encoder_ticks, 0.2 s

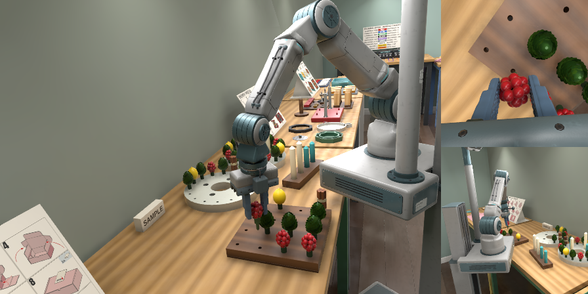R joints -77 41 18 95 -22 49 118, 77 543 130, 9 -2 -100, -19 -98 0, 34. Torso joints 613. Base. Camera -548 968 559, 83 -46 -31, -52 -85 -12
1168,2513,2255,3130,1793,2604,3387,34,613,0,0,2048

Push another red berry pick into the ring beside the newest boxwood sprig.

1222,2456,2262,3175,1809,2613,3338,24,613,0,0,2048
